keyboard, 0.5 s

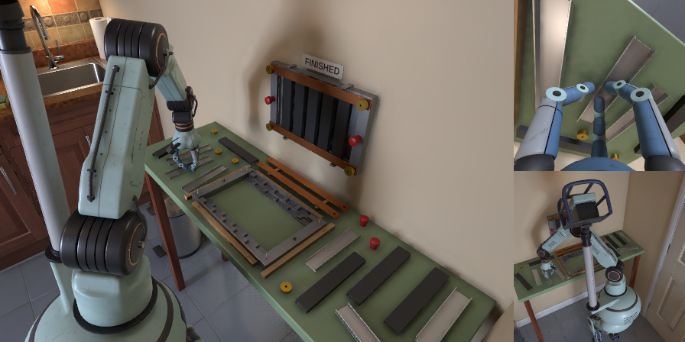R -241 654 926, 0 100 0, -61 0 79, 18, tips 0 -17 147, 15 8 146, -15 8 147. Base. Camera 677, -1 59 80, 100 2 0

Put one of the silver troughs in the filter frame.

> f4 x9 thumb 0 5 0 index -4 -2 0 middle 5 -2 0
